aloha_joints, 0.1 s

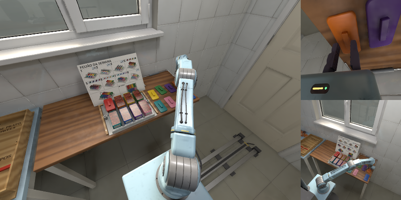R joints 38 67 0 42 -24 84 -59, 618 -433 44, 0 1 -100, 7 100 1, 26. Torso joints 471. Base. Camera 11 147 660, 61 -32 -72, -46 -89 0
[0.659, 1.169, -0.007, 0.738, -0.412, 1.470, -1.024, 0.36, 0.471, 0.000, 0.000, 0.000]

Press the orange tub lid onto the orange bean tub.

[0.659, 1.200, -0.006, 0.723, -0.406, 1.450, -1.015, 0.29, 0.471, 0.000, 0.000, 0.000]
